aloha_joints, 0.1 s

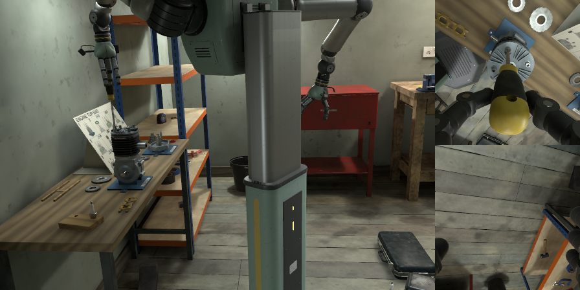R joints 84 137 -120 105 -44 7 6, 94 -634 202, 26 5 -96, 62 76 21, 117, tips 0 -68 145, 23 67 147, 0 67 147, -23 67 147. L joints 126 19 -129 95 -61 32 -42, 561 125 438, 0 -1 -100, 90 -43 0, 25, tips 0 24 144, 23 -80 144, 0 -19 146, -23 -84 142. Torso joints 920. Base. Camera -784 1034 596, 64 -72 -27, -76 -65 -5
[2.195, 0.330, -2.244, 1.661, -1.060, 0.550, -0.736, 0.20, 0.000, 0.024, 0.144, 0.023, -0.080, 0.144, 0.000, -0.019, 0.146, -0.023, -0.084, 0.142, 1.467, 2.387, -2.099, 1.831, -0.776, 0.121, 0.106, 0.93, 0.000, -0.068, 0.145, 0.023, 0.067, 0.147, 0.000, 0.067, 0.147, -0.023, 0.067, 0.147, 0.920, 0.000, 0.000, 0.000]

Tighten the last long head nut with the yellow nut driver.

[2.195, 0.330, -2.239, 1.662, -1.066, 0.548, -0.911, 0.08, 0.000, -0.003, 0.133, 0.023, -0.080, 0.144, 0.000, 0.019, 0.125, -0.023, -0.080, 0.145, 1.465, 2.387, -2.095, 1.832, -0.778, 0.122, 0.107, 0.93, 0.000, -0.069, 0.145, 0.023, 0.066, 0.147, 0.000, 0.067, 0.147, -0.023, 0.066, 0.147, 0.919, 0.000, 0.000, 0.000]
